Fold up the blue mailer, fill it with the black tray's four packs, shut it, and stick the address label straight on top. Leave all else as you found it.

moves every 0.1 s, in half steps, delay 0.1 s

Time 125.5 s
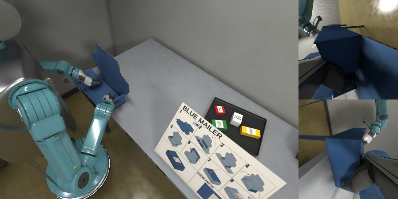C552 R456701403555568548434500575030t515534625i521583626m504576625e430675295 L420705447559561553433500574000t517464624i523451625m504451623e306669445

Rt500503499i500498500m500498500
Rt501515494i500489499m500494498
Rt503526488i499480498m500489497
Rt504529486i499479497m500489497
Ri500487498
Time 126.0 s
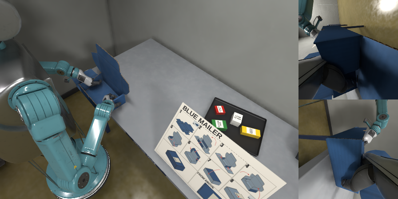C552 R456701402555568548434501575020t515539623i521576625m504572624e430675295 L420705447559561553433500574000t517464624i523451625m504451623e306669445

Rt505524488
Rt505525488i500494499m501494499 L499524507
Rt505526488
Rt505527487i500494499m500494499
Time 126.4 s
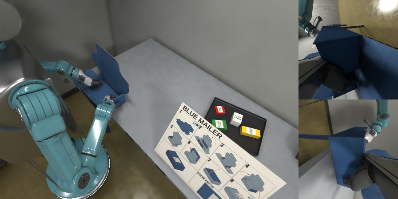C552 R457701402556568548434501575006t515544622i521566623m504566623e431674294 L420705447559561553433500574000t517464624i523451625m504451623e306669445

Rt504523489
Rt502510496i500498499m500498499
Rt500499500i500501500m500500499
Rm500502500
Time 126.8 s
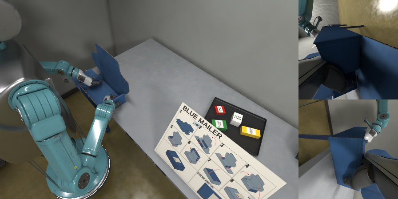C552 R457701402556568548434501575005t514544623i521564623m504564623e431674294 L420705448559561553433500574000t517464624i523451625m504451623e305669445

Rt500500499i500502500m500503500
Rt501502498i500502500m500503500
Ri500502500
Rm500499500
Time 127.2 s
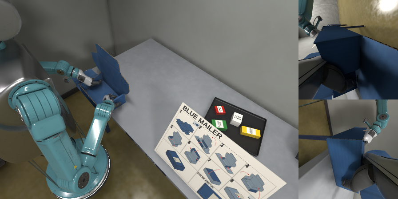C552 R456701403555568548434500575015t514538624i521568624m504568623e430675295 L420705448559561553433500574000t517464624i523451625m504451623e306669445

Rt500505498m500497500
R496500504m500496500
R495500506t501498500i500504501m500504502
R496500507t502508498i500497500m500501501
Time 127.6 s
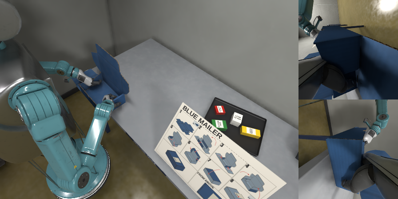C552 R456701403555568548434500575016t514536623i521569624m504566624e430675295 L420705447559561553433500574000t517464624i523451625m504451623e306669445

Rt503521492i499489498m500497499
Rt504533485i499480495m500490497
Rm500492497
Rt505530485m500494498
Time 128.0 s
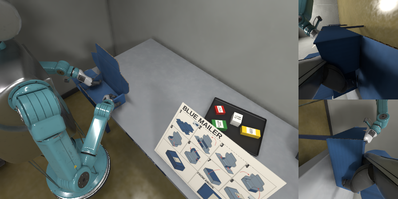C552 R456701403556568548434501575006t514540622i520560623m504562623e430675295 L420705447559561553433500574000t517464624i523451625m504451623e306669445

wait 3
Rt505524489i500493498
Rt502510496i500497499m500499500
Rt500499500i500501500m500501500
hold
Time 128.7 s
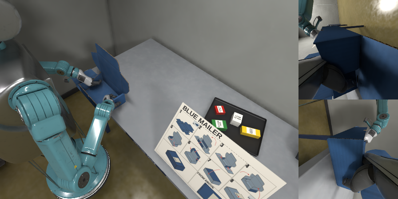C552 R456701403556568548434501575005t514540623i520560623m504561623e430675295 L420705448559561553433500574000t517464624i523451625m504451623e305669445

Rt500501499i500502500m500502500
hold
Rt502499501i501506502m500503503
Ri501506502m500500503
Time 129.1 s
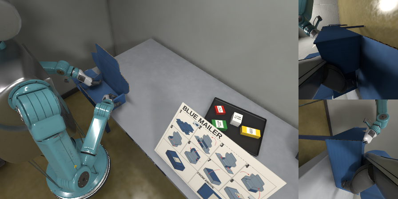C552 R455701403555568548434500575014t513534624i520563623m504563623e430675295 L420705448559561553433500574000t517464624i523451625m504451623e305669445

Rm500499502
hold
Rt501513496i500494498m500497498
Rt502525491i499486496m500494497
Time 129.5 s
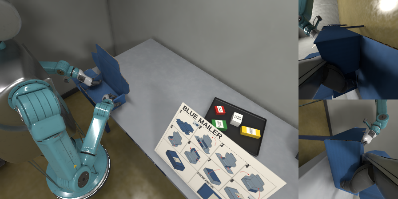C552 R455701404555568548434500575019t515532625i521569625m504564626e430675296 L420705448559561553433500574000t517464624i523451625m504451623e306669445

Rt504535484i499479493m501490495
Rt504531485i499484495m501490496
Rt505529486m500492497
Rt505528486
Rm500493497
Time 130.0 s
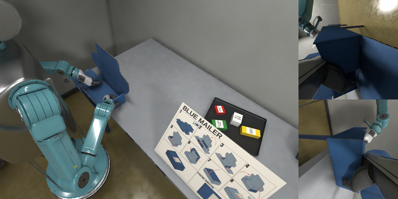C552 R456701403556568548434501575004t514540623i521558623m504558623e430675295 L420705448559561553433500574000t517464624i523451625m504451623e306669445

hold
Rt503518493i500494498m501496498
Rt500503499i500499500m500499500
Rt500499500i500501500m500501500
Rt500499500i500502500m499502500
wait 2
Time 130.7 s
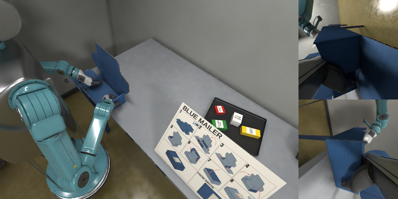C552 R455701403555568548434500575010t514535624i521560623m504560624e430675295 L420705448559561553433500574000t517464624i523451625m504451623e306669445

Rt501501500i500506502m501498502
hold
Rt501504499i500503501m501502501
Rt502518494i500492498m500498498
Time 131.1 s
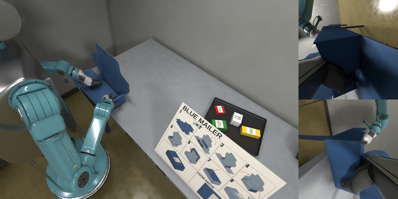C552 R455701403555568548434500575015t515533625i521566625m504560626e430675295 L420705448559561553433500574000t517464624i523451625m504451623e306669445

Rt503529488i500484495m500493496
Rt504534484i500481493m500489495
Ri499487495
Rt504529486m500492496
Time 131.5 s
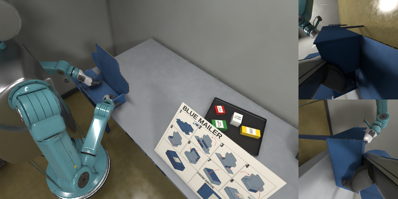C552 R456701403555568548434501575004t515539623i521558623m504558624e430675295 L420705448559561553433500574000t517464624i523451625m504451623e306669445

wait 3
Rt503518493i500493498m501495498
Rt500503499i500499500m500499500
Rt500499500i500501500m500501500
Rt500499500i500502500m500502500
hold
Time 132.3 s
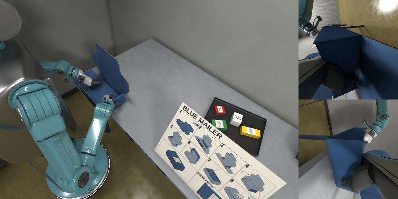C552 R456701403555568548434500575007t514536624i520558623m504558624e430675295 L420705448559561553433500574000t517464624i523451625m504451623e306669445

hold
Rt501501500i501505502m500498502
hold
Rt501504499i501502501m500501500
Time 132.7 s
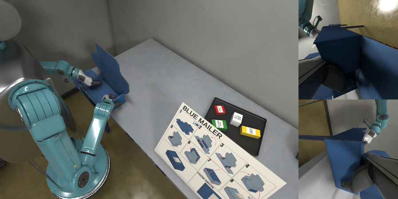C552 R455701403555568548434500575012t514533625i520562624m504560625e430675295 L420705448559561553433500574000t517464624i523451625m504451623e306669445

Rt502518494i500492497m500497497
Rt503529488i499484494m501493495
Rt504534484i499481493m501490495
Ri500487495
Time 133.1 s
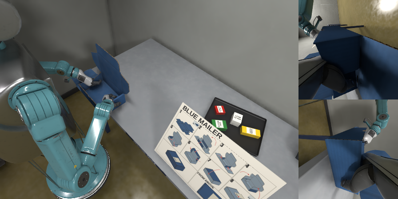C552 R456701403555568548434501575006t515537624i521559623m504559624e430675295 L420705448559561553433500574000t517464624i523451625m504451623e306669445

Rt504529486m500492497
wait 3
Rt503526488i499491497m500493497 L500520506t500488497i498508497
Rt503521491i499495498m500495498 L500518506t500498500i500501500m500501500
Rt502518493i499497499m500496498 L500514503t500501500i500499500m500499500
Rt502516494i499498499m500497498 L500512503t500501499i500498500m500498500
Rt502514495i500499499 L500510503t500501499i500497501m500497500
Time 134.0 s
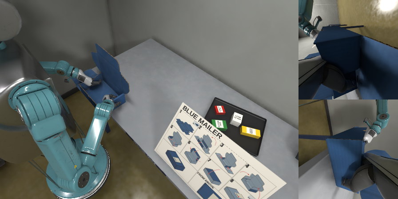C552 R456701403555568548434501575004t515538623i521558623m504558624e430675295 L420705447559561553433500574000t517466625i523451625m504451623e305669445

Rt502512496m500497499 L500506503t500501499i501495501m500496500
Rt501511496i500499500 L500504503t499505500i501488500m500491501
R496502502i500500501 L499500501504500496500t498513500i500482501m500485502
R496510502t501510497 L494492500497500503500t498520500i499480500m500485502
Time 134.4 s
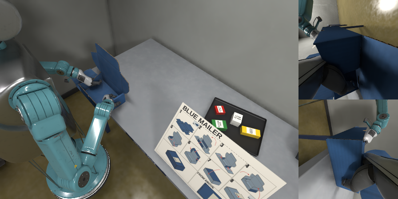C552 R456701403555568548434500575005t515539623i521559623m504559624e430675295 L420705447560560554433500575007t517469624i523447626m504446623e305669445

R497518500i500498499 L489480498491502510500t498519499i499484499m500485501e498490514
R499522499m501495498 L484464494485502514500t499509500i498491499e500486524
R500524500i500498499 L478456488483502519500t500498500i499496499
R500526500t504509497 L471446487479500524500t500493500
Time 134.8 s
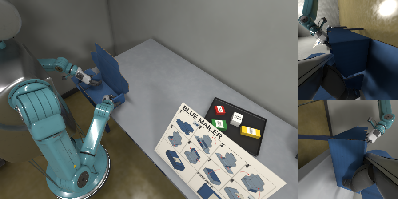C552 R455702404555568549434500575005t513539623i521559624m504559624e429675295 L417701446556567549434500575046t515489624i522427625m504428625e305667447

R500528500i500499500 L465438488476500527500t500493500
R500532500t504510497i500498500m500498500 L460440499476500527500
R501536499 L460446512476498527500t500502500i500496500m500496500
R501534499 L466462520475494518500t500509500i500490500m500490500
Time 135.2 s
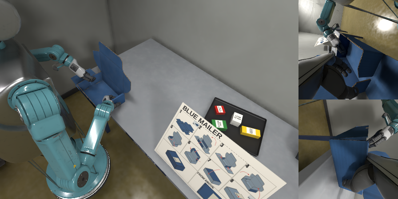C552 R455704404555569548435499576005t512538624i521559624m505558624e429675296 L409689444543583537434500575041t515482624i521425625m504426625e306662457

L476476521475486507500t500514500i500486500m500485500
L484490521476480497500t500517500i500483500m500483500e463484491
L490498520477476490500t501517500i500483500m500482500e458490478
L493502520480474487500t501516499i499487500m500483500
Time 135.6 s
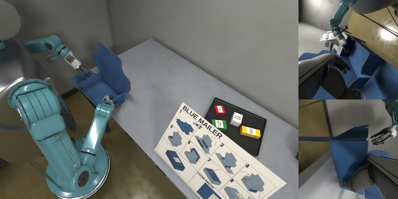C552 R455704404553570547435499576006t511538624i521558624m504559625e430675296 L403684447534591525428509569068t515494624i522411625m504411625e302655461

L493502520480472487500t500512499
L493502520480472487500i500495499
L493502520478472488500
L493502520478474488500
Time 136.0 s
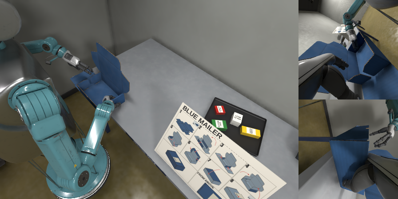C552 R455704404553570547435499576006t511538624i521559624m504559625e430675296 L401684451539590518418526551096t515511623i521397625m504395625e293654455

L493502520480474487500
L496504523480474487500i500499500
L504504525482478490500
L526504534490486493500
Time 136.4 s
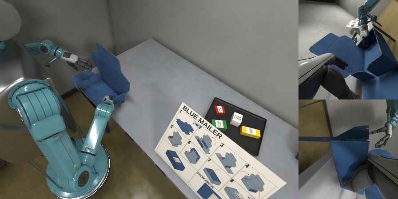C552 R455704404553570547435499576005t511538624i521559624m504559625e430675296 L399684455545589511413540529096t515512623i521395624m504394625e287654448

L546502542
L555502547
L553500545e558524531
L537500531m499498500
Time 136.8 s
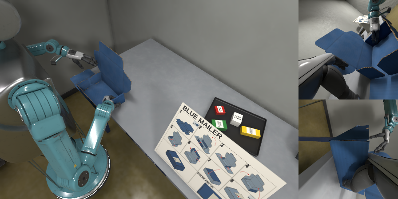C552 R455704404553570547435499576006t511538624i521559624m504559625e430675296 L407685463547588510413544522096t515512623i521396625m505396625e295658451

L510502509
L465504485m498497500
L429508468m498496499
L410514465494500500500e409434469
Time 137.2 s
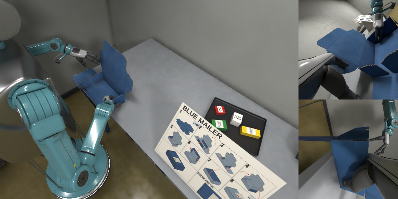C552 R455704404554570546435500576006t511537624i521558624m504558625e429676296 L408684465547588510413544522096t515512623i521396625m505395626e296659452

L407520472489502501500m499500500e414416479
L406526482485504502500m500501500e427416477
L405530489482504502500e444450449
L403532494479504502500m501501500
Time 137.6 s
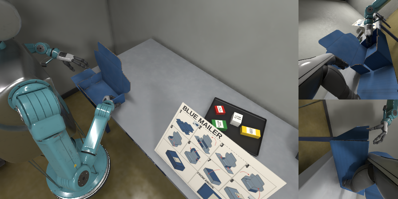C552 R455705404553570547435499576006t512538624i521558624m504558625e429676296 L389688459547588503413545520096t515512623i521396625m503393625e278643446

L409528493480504501500
L442516496489504501500
hold
hold
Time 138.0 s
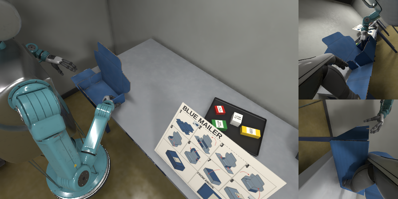C552 R455705404553570547435499576006t512538624i521558624m504559625e430676296 L371693457546588492413547516096t515512623i521396625m504394625e272642431

hold
hold
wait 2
L501500499
hold
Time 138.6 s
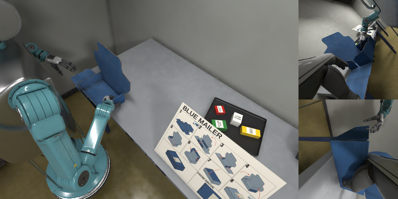C552 R455705404553570547435499576006t512538624i521558624m504559625e430676296 L371693457546588491413547517096t515512623i521396625m504394625e272642432

hold
hold
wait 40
L487520494500488492500
L471540484500476482500
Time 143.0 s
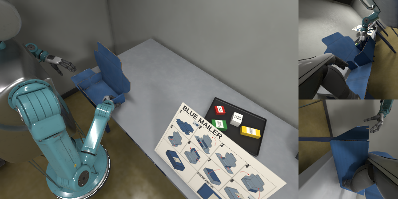C552 R455705404553570547435499576006t512538624i521558624m504559625e430676296 L371694457547588492413547516096t515512623i521396625m504394625e272641431

L463548478502472477500
L465548479502472477500
L465548479502472477500
L465548479502472477500
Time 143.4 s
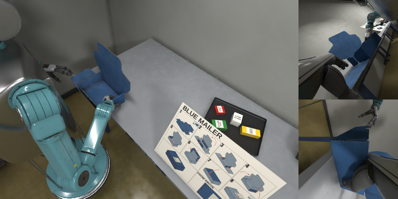C552 R455705404553570547435499576006t512538624i521559624m504559625e430676296 L363703453561579503421561499096t515512623i521396625m504394625e276650406

L465546479500472479500e550524418
L468548479500472479500e552522434
L478552483503472479500e560530449
L489556485504472477500e566538463
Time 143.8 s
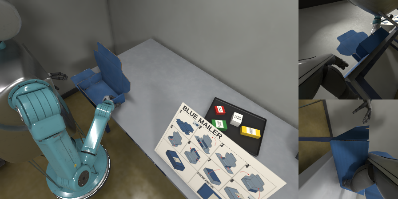C552 R455705404553570547435499576006t512538624i521559624m504559625e430676296 L356713449571568518434574485096t515512623i521396625m504394625e287656387

L507564490506472478500e567544482
L522566493507474480500e558544504
L536550502505480486500e541536518
L540530515502488491500e525526523
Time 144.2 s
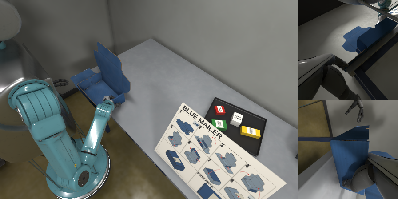C552 R455705404553570547435499576006t512538624i521559624m504559625e430676296 L359725447576554536451584477096t515512623i521396625m504394625e300665383

L545510525e516518518
L545494527e511512512
L529464521501512501500e489496506
L512438514503524503500e461482510
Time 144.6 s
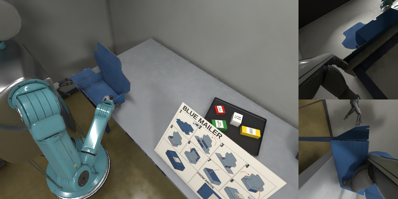C552 R455705404553570547435499576005t512538624i521559624m504559625e430676296 L368725452577551538454586477096t515512623i521396625m504394625e305669387

L505428510506530503500e443476524
L509432508506534503500
L516438506507536504500
L522444506507536504500
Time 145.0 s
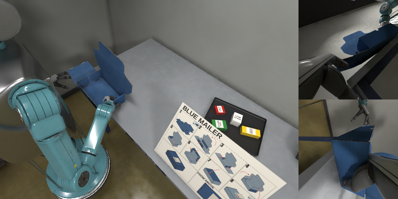C552 R455705404554570547434499575006t512538624i521559624m504558625e430675296 L369711453582552522448585491096t515512623i521396625m504394625e295665392

L523448504507536504500
L521452503507534504500m500499500
L514468502504522501500
hold
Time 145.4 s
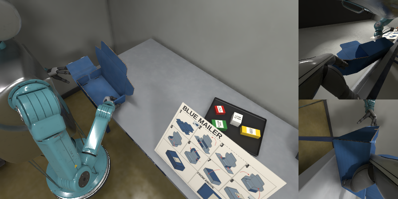C552 R455705404554570548434499575006t513538624i521559624m504558625e430675295 L374700453584554504446584509096t515512623i521396625m504394625e287662404

hold
hold
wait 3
L502502504
hold
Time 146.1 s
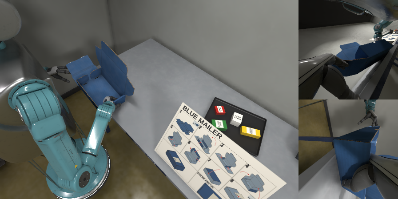C552 R455705404553570548434499575006t513538624i521559624m504558624e431675295 L374700453584553503446584510096t515512623i521396625m504394625e286662406

hold
Lm499500500
hold
Rt504514496i500496499m500498499
R496520502497502492500t505522491i499491496m500495497
R494520503492502488500t505524489i499489495m500494497
R494520503491500486500
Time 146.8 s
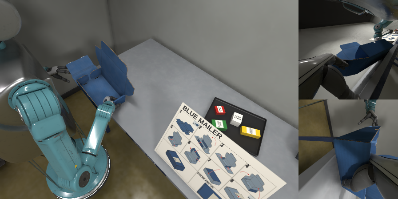C552 R455705404554570547434501575005t513538624i521559624m504558624e430675296 L374700453584554503446584510096t515512623i521396625m503394625e287662406

R494520503491500486500i500489496 L500500500
R494520503491500486500 Lm501499500
R494520503489502485500 Li500497499
R494522503489502485500
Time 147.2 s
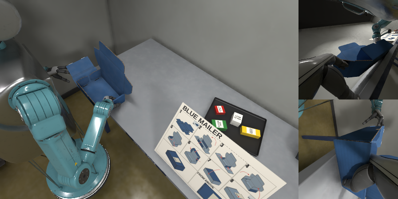C552 R455705404558569543434510574004t513539623i521559624m504557624e429677299 L374700453584554503446584510096t515512623i521397625m504394625e286662406

R496522502491502486500 Li500495498
R497522500494502489500
Li500496498
Li501495498
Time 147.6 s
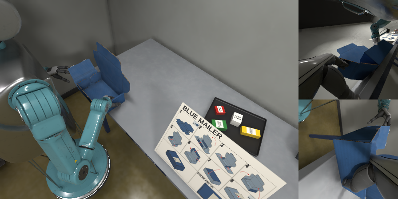C552 R455706404562568538435519574004t513539623i521559624m504557624e427678303 L374700453584554503446584510096t515512623i521397625m504394625e286662406

Li501494498
Li501493497
L514490499504508501500i501493497
L534468495513520504500e488494546
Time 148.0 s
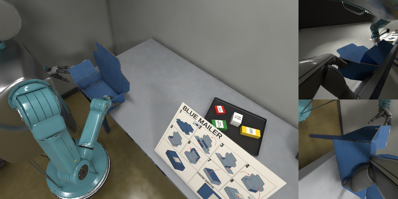C552 R455705404563568537435519574004t513539623i521559624m504558624e426678303 L374700453584554503446584510096t515512623i521395624m504394625e286662406

L552456493517530505500
L561456493520534505500
L568462491520532502500i500494498
L574468489518530498500
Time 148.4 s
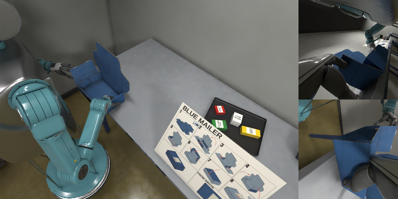C552 R455705405563568537435519574004t513539623i521559624m504558624e426678303 L383692451582556494448580530096t515512623i521395624m504394625e285662418

L576480485512524495500t500498501i500497499m500503500
L574492478504516493500i500500499
L562502476498506493500t500495501i500506502m500505500e542528516
L547510478i500507502e529520504
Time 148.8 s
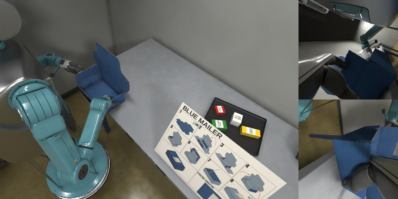C552 R455705405563568537435519574004t513539623i521559624m504558624e426678303 L399688447582554484457578545096t515511623i521392623m504396625e294667429

L533516481501500501500t500491502i500512503m500504500e518512500
L529516486507500507500t500482503i500517503m500507500e514506505
L525516490513500512500t501475503i500521502m500509500
L519516493518500516500t501469500i500523501m500511500
